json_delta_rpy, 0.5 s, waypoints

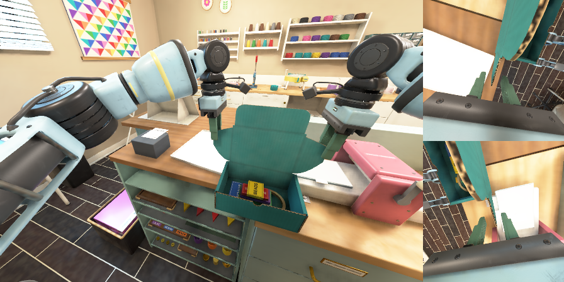R 616 -159 1032, 0 7 -100, 100 0 0, 34. L 618 139 1034, -1 -8 -100, -100 0 1, 34. Base. Head 18 30. Camera 229 28 1238, 82 27 -50, 31 -95 0

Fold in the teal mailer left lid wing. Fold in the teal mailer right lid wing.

{"right": {"position": {"x": 0.0, "y": -0.2, "z": 0.0}, "grip": 0.00}, "left": {"grip": 0.00}}
